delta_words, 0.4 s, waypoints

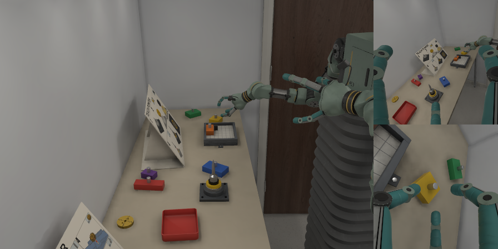R 168 718 1800, -72 58 38, 15 -40 90, 57, tips 0 -37 147, 31 18 146, -32 18 147. L 318 342 963, -53 10 84, 80 -27 54, 142, tips 0 82 147, 71 -41 147, -71 -41 147. Base. Camera 799, -2 40 91, 100 5 0

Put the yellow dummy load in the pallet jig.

R left 22 down 11 away 11 ccw 1 close 15t500510500i491495500m508495500 L right 0 tipaway 0 B500500500
